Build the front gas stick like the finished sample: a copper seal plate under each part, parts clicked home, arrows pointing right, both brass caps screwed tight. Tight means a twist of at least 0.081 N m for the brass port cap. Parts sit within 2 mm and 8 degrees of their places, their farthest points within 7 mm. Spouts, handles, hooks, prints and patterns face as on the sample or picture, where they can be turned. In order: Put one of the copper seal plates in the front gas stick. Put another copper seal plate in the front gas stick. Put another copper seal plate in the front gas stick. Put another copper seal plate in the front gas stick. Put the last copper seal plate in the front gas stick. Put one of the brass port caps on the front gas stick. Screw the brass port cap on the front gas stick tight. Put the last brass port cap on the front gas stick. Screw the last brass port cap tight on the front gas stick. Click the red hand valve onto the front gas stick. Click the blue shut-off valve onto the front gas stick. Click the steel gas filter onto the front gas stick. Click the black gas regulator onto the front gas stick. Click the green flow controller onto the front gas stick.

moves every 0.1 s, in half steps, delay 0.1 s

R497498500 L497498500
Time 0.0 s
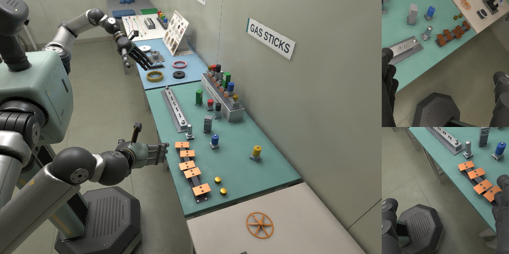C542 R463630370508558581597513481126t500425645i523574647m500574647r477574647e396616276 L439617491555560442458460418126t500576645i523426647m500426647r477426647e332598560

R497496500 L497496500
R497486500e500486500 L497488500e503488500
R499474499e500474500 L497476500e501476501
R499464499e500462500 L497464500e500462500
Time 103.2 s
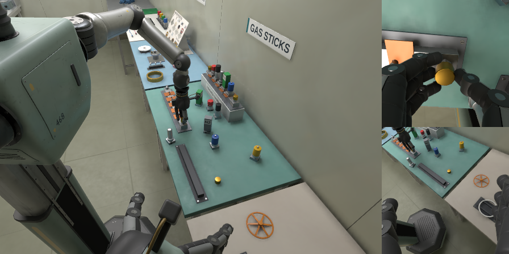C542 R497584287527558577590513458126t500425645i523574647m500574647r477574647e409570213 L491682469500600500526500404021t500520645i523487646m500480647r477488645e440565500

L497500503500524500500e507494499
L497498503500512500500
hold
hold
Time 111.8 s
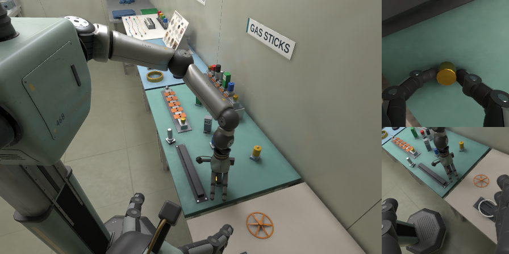C542 R497584287527558577590513458126t500425645i523574647m500574647r477574647e409571213 L531694382500600496511504599021t500522644i523400631m500483645r477401632e492589440

L499478501t500478491i500506505r500506505
L497456506500498500500i500506505r500507505
L489438528500488500500i500507505r500507505e498464541
L476428555500474500500m500531484r500507504
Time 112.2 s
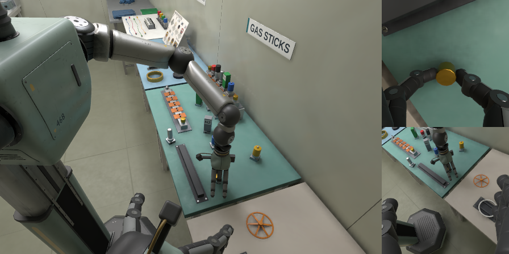C542 R497584286527558577590513458126t500425645i523574647m500574647r477574647e409571213 L530686384500600496508504600020t500520644i523408638m500483645r477409638e492585444

L464438583500462500500r500507504
L458450603500452500500i500503502r500506503
L456464611499448501500i500504502r500506503e449468599
L454470613500448503500e444462592
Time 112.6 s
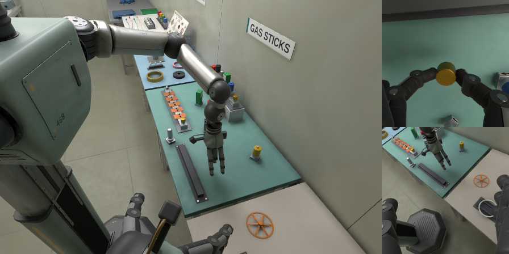C542 R497584287527558577590513458126t500425645i523574647m500574647r477574647e409571213 L523676402502600496479505598020t500521644i523412641m500483645r477416642e486581461

L454472613500448503500r500505502e434470587
L454472613500446500500i500503502r500504502e423476584
L453472614500446500500i500504502
L454474613500448500500
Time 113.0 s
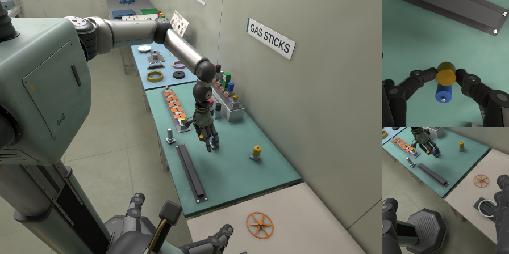C542 R497584287527558577590513458126t500425645i523574647m500574647r477574647e409571213 L514670426503600497442505582020t500521644i523416643m500483645r477421645e471574481

L454474613501448501500
L454472613500446503500
L454474613499446501500i500502501
L454474616500446500500
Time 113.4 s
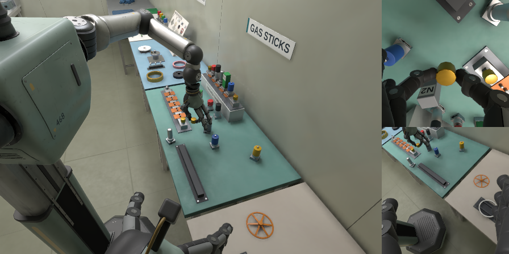C542 R497584287527558577590513458126t500425645i523574647m500574647r477574647e409571213 L504665451504600498415504552020t500521644i523419644m500483645r477422645e451569495

L454472613500448500500
L454472613500448500500
L453472614501446501500
L454472613501446501500
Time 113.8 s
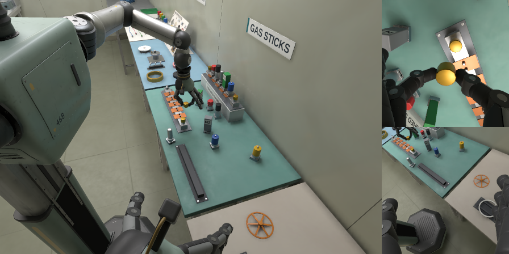C542 R497584287527558577590513458126t500425645i523574647m500574647r477574647e409570213 L495659475504600499401505515020t500521644i523421645m500483645r477422645e430563502

L456472614500446500500
L453474611500448500500
L453478611500448500500
L454484613500446500500
